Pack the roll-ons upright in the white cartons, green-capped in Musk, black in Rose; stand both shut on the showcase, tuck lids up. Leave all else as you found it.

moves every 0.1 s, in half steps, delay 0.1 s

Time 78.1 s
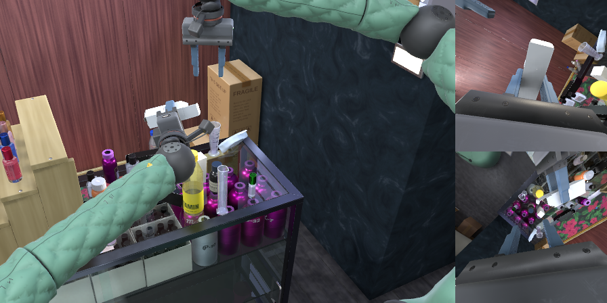C536 R498627502501600500401500513048e626595498 L470650498488500599540592505034e414658335

R611512530500564500500e594506521 L502496500512500411500
R597528527498556500500e581516519 L502498498513500409500
R574546520498542500500e559526518 L502498498512500411500
R546568512500528500500e535536517 L502498500510500418500
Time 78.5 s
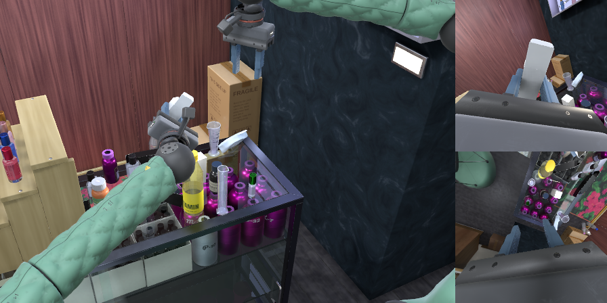C536 R519632508500600500415500553048e646596502 L470650498488500599587548511034e415670335

R525584506500514500500e515544518 L502496500510500430500
R510596501e501552518 L502498500507500449500
R504596499500502500500e494552517 L502494500504500469500
R504600497e490554518 L504494497502500486500
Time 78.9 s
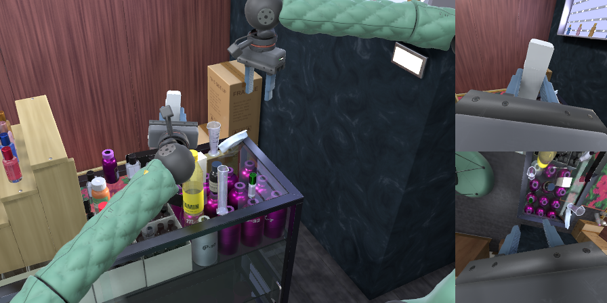C536 R524650510500600500421500561048e651604505 L470650498488500599599504512034e417677337

R506602499500500500500e490558518 L506496497
R504604499e488558516
R502602500e486558514
R502600498e486556512
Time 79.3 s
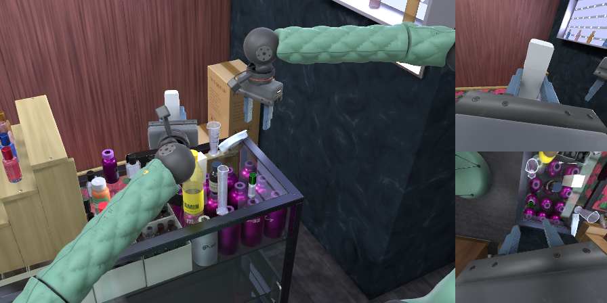C536 R524672510500600500421500561048e651614508 L470650498488500599599500512034e417678337

R504598497e488558512
R504590497e485554510
R502570500e487546508
R504552499e487538506
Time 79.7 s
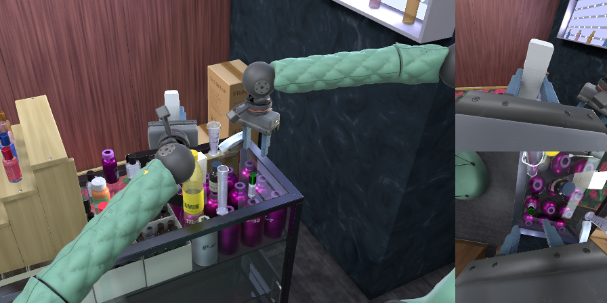C536 R524692510500600500421500561048e650624510 L470650498488500599599500512034e417677337

R504532499e488526504
R504514499
R502502498
hold
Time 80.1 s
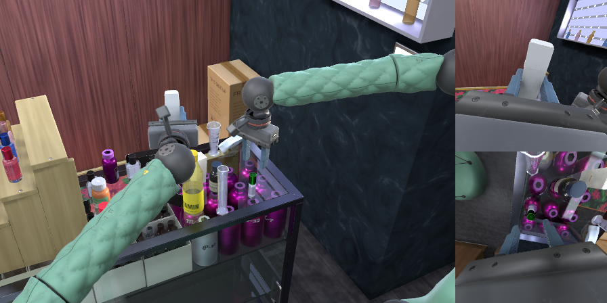C536 R524699510500600500421500561048e650626510 L470650498488500599599500512034e417677336

hold
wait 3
R502504500
R502512498
R502524498
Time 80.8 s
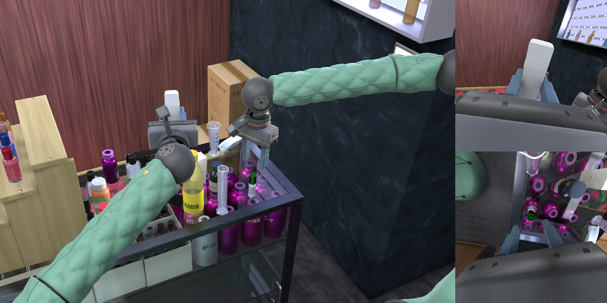C536 R524700510500600500421500561048e650627511 L470650498488500599599500512034e417677336

R500530498
R500536498
R502534498e486524502
R502526498e488520502
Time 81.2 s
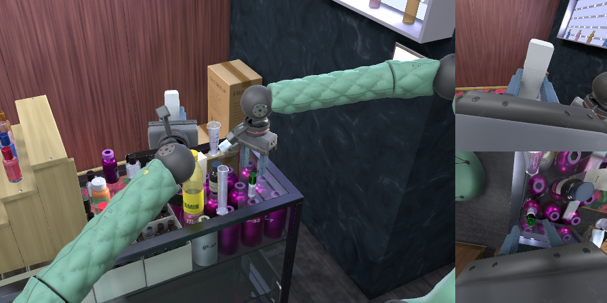C536 R523707510500600500421500561048e649631511 L470650498488500599599500512034e417678337

R502514498e484512500
Re486510500
hold
hold
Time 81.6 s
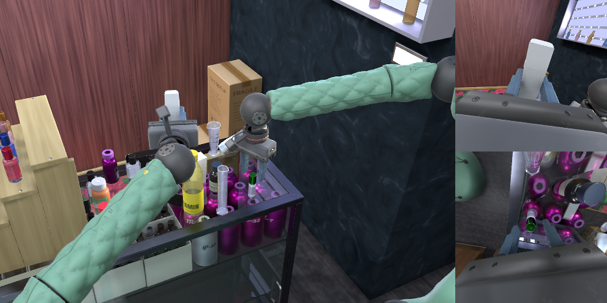C536 R523710509500600500421500561048e648631511 L470650498488500599599500512034e417678337

R502498500500500500466
hold
hold
R504496497
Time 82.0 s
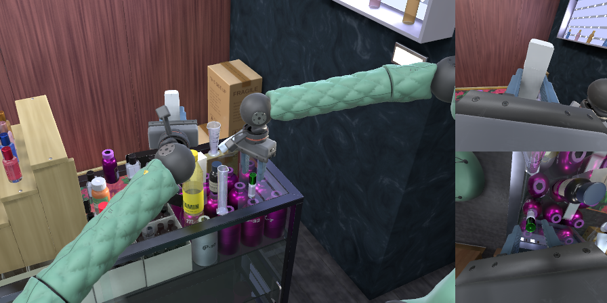C536 R523710510500600500421500561022e648631511 L470650498488500599599500512034e417678337

hold
hold
R502496500500500502493
R502496500500500500504
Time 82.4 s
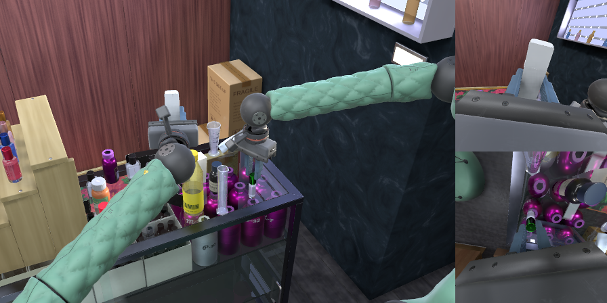C536 R523710509500600500421500561020e648631511 L470650498488500599599500512034e417678337

R502498500500500500500
hold
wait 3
R504484497
R502470498
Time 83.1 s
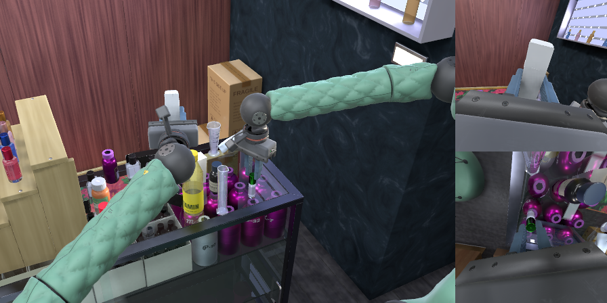C536 R523710509500600500421500561020e648631511 L470650498488500599599500512034e417678337

R502446500
R500428500500502500500
R490408499500506500500e485464494
R477398497500510500500e468454490
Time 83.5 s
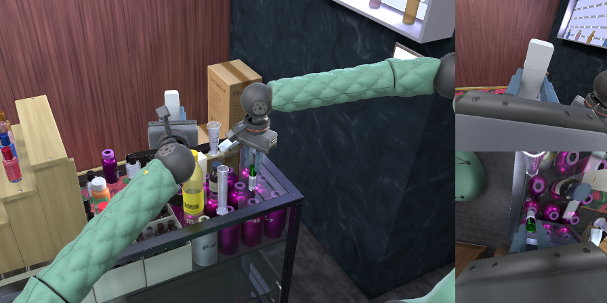C536 R523699509500600500422500562020e648625510 L470650498488500599599500512034e417678336

R459392498500516500500e450452487
R443394500500524500500e435458485
R433396499500528500500e425462483
R429394500500532500500e416460478
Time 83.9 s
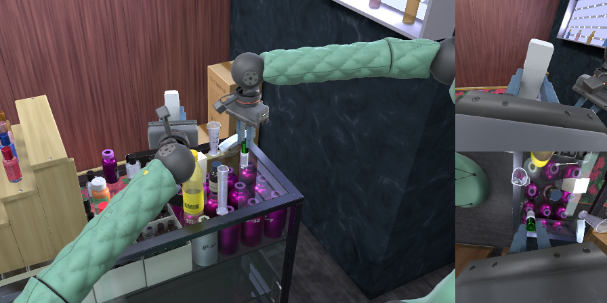C536 R513677509500600500431500572020e638614507 L470650498488499599599500512034e417677336

R427396498500532502500e411458472
R427396498500532502500e411458468
R427396498500532500500e404460463
R427396498502532500500e403464459
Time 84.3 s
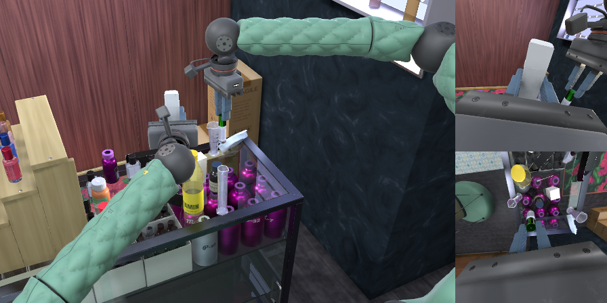C536 R497656509500600499450501586020e622603500 L470650498488499599599500512034e417678337

R427398498502530502500e403466455
R425396499500532502500e398466448
R429398498500532502500e395472444
R436406493502530500500e398476440
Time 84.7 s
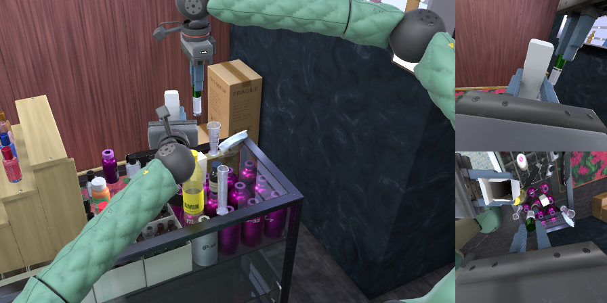C536 R481635509500600499470501596020e604594490 L470650498488499599599500512034e417678337

R445418486502524500500e409480440
R461438479500518502500e426486452
R481462479500512502500e451500471
R493478483e467506482
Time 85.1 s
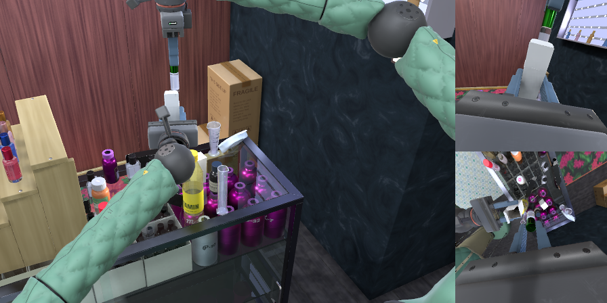C536 R470620506500600500487500599020e593588481 L470650498488499599599500512034e417678337

R503492490
R503496495
hold
hold
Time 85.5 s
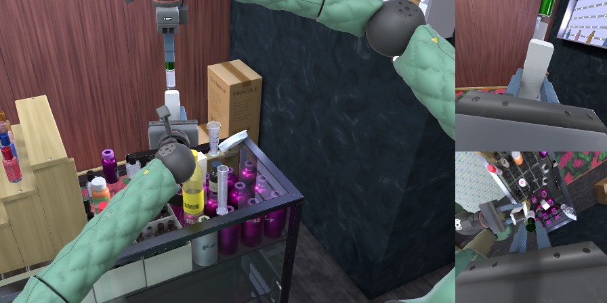C536 R469618505500600500488500599020e593587481 L470650498488500599599500512034e417678337

hold
hold
hold
hold
hold
